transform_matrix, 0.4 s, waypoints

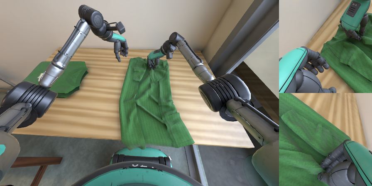R 663 -54 819, 4 -1 -100, 23 97 0, 2, tips 15 35 126, 21 53 126, 3 51 127, -13 47 122, -28 49 109. L 604 125 940, -7 -2 -100, -91 41 5, 42, tips 15 -18 125, 21 -75 126, 4 -75 125, -13 -76 122, -28 -78 109. Base. Head 3 46. Camera 149 4 1248, 57 4 -82, 5 -100 -1
right matrix: -0.972 0.233 0.041 0.663 0.233 0.972 -0.009 -0.054 -0.042 0.001 -0.999 0.819; gripper: 0.002; thumb: 0.015 0.035 0.126; index: 0.021 0.053 0.126; middle: 0.003 0.051 0.127; ring: -0.013 0.047 0.122; little: -0.028 0.049 0.109
left matrix: -0.403 -0.912 -0.069 0.604 -0.914 0.406 -0.024 0.125 0.050 0.053 -0.997 0.940; gripper: 0.042; thumb: 0.015 -0.018 0.125; index: 0.021 -0.075 0.126; middle: 0.004 -0.075 0.125; ring: -0.013 -0.076 0.122; little: -0.028 -0.078 0.109
base: 0.000 0.000 0.000
head: 0.051 0.798

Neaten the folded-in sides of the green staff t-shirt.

right matrix: -0.969 0.242 0.041 0.663 0.242 0.970 -0.009 -0.056 -0.043 0.001 -0.999 0.821; gripper: 0.000; thumb: 0.022 0.083 0.099; index: 0.018 0.027 0.113; middle: 0.005 0.035 0.118; ring: -0.013 0.048 0.122
left matrix: -0.403 -0.912 -0.069 0.604 -0.914 0.406 -0.024 0.125 0.050 0.054 -0.997 0.940; gripper: 0.041
